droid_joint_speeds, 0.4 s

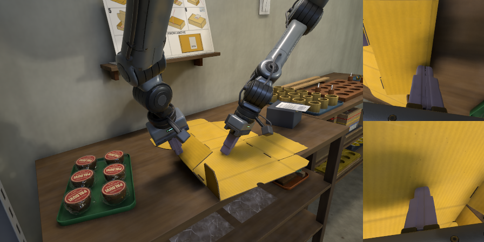R joints 33 0 -104 63 -9 -43 120, 327 140 19, 36 30 -89, 0 95 32, 0. L joints 39 57 -86 82 -33 4 74, 392 304 82, 11 -44 -89, 52 79 -32, 0. Torso joints 654. Base. Camera 2 729 390, 61 -70 -36, -77 -63 -7

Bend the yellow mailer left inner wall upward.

[0.00, -0.01, 0.00, -0.01, 0.00, 0.01, 0.00, 1.00, -0.01, 0.15, -0.13, -0.17, 0.06, 0.14, -0.12, 0.95, 0.001, 0.000, 0.000, 0.000]
